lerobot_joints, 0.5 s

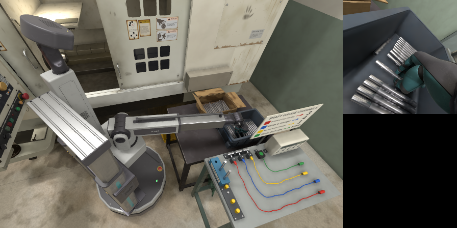R joints 45 89 269 6 -57 -10, 670 -571 -8, -6 4 -100, 81 -59 -7, 8, tips 16 35 121, 23 58 122, 6 58 122, -8 30 71, -16 30 61. Torso joints 408. Base. Camera -235 -574 1020, 53 38 -76, 62 -79 3
{"j1.pos": 44.6, "j2.pos": 89.4, "j3.pos": 268.6, "j4.pos": 5.6, "j5.pos": -56.8, "j6.pos": -10.3, "grip.pos": 9, "thumb_x.pos": 15.6, "thumb_y.pos": 35.1, "thumb_z.pos": 121.3, "index_x.pos": 22.7, "index_y.pos": 58.5, "index_z.pos": 121.9, "middle_x.pos": 5.8, "middle_y.pos": 58.2, "middle_z.pos": 121.7, "ring_x.pos": -8.0, "ring_y.pos": 29.6, "ring_z.pos": 70.6, "little_x.pos": -16.3, "little_y.pos": 29.7, "little_z.pos": 61.3, "t1.pos": 407.8, "forward.pos": 0.0, "left.pos": 0.0, "turn_left.pos": 0.0}

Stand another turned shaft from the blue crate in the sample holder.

{"j1.pos": 43.6, "j2.pos": 90.7, "j3.pos": 266.7, "j4.pos": -1.6, "j5.pos": -57.7, "j6.pos": 3.4, "grip.pos": 0, "thumb_x.pos": 17.6, "thumb_y.pos": 56.1, "thumb_z.pos": 112.3, "index_x.pos": 21.1, "index_y.pos": 49.0, "index_z.pos": 118.8, "middle_x.pos": 4.9, "middle_y.pos": 46.2, "middle_z.pos": 116.4, "ring_x.pos": -7.7, "ring_y.pos": 28.7, "ring_z.pos": 63.9, "little_x.pos": -16.3, "little_y.pos": 30.7, "little_z.pos": 58.1, "t1.pos": 408.2, "forward.pos": -0.1, "left.pos": 0.2, "turn_left.pos": 0.0}
